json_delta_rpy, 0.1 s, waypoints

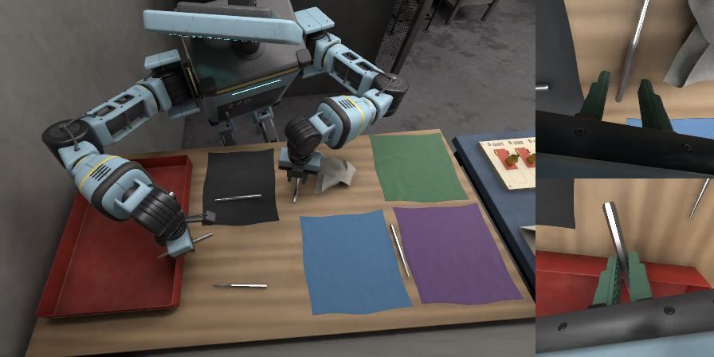R 554 -341 944, 0 0 -100, 100 3 0, 11. L 472 14 908, 0 -1 -100, 57 82 -1, 34. Base. Camera 819 -199 1597, -48 16 -86, 38 92 -4

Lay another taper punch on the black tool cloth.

{"right": {"position": {"x": -0.6, "y": 0.5, "z": 0.5}, "rotation": {"roll": 0.0, "pitch": 0.0, "yaw": 0.4}, "grip": 0.00}, "left": {"position": {"x": 0.0, "y": 0.0, "z": -10.0}, "rotation": {"roll": 0.0, "pitch": 0.0, "yaw": 0.3}}}
